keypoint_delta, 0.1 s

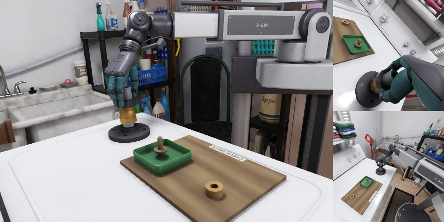R -124 178 688, 1 100 0, -47 0 -88, 52, tips 15 15 122, 24 82 123, 6 82 123, -8 30 74, -17 31 65. Camera 287, -1 30 95, 100 4 0

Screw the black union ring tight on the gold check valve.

R500501501514500467486500532t501516497i499490500m499488498r500499496l501499496
